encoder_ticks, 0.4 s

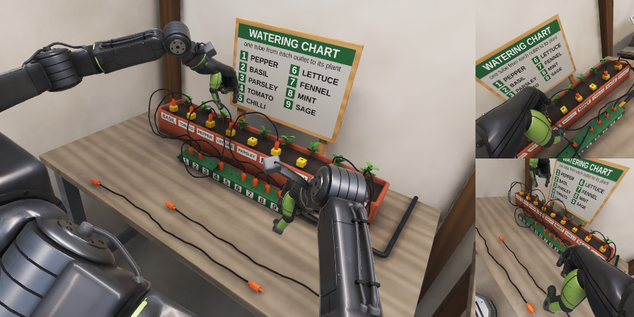R joints 37 71 -26 111 91 -67 13, 445 -280 195, -12 31 -94, 92 39 1, 26, tips 16 18 107, 16 75 108, 6 44 74, -10 40 66, -22 39 59. L joints 90 19 -72 67 66 -64 41, 666 25 288, 7 -24 -97, -97 21 -12, 23, tips 15 -21 124, 15 -73 125, 6 -43 74, -10 -40 66, -21 -39 60. Torso joints 414. Base. Camera -23 -470 664, 70 45 -56, 58 -81 8
2465,2851,1756,3315,3088,1285,2193,26,16,18,107,16,75,108,6,44,74,-10,40,66,-22,39,59,3077,2261,1224,2812,2804,1322,2511,23,15,-21,124,15,-73,125,6,-43,74,-10,-40,66,-21,-39,60,414,0,0,2048

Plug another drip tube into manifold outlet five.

2384,2910,1709,3503,2792,1322,2530,26,16,18,107,17,76,108,6,44,74,-10,40,66,-21,39,59,2969,2403,1284,2992,2847,1486,2390,23,15,-20,124,15,-73,125,6,-43,75,-10,-40,66,-21,-39,60,414,0,0,2048
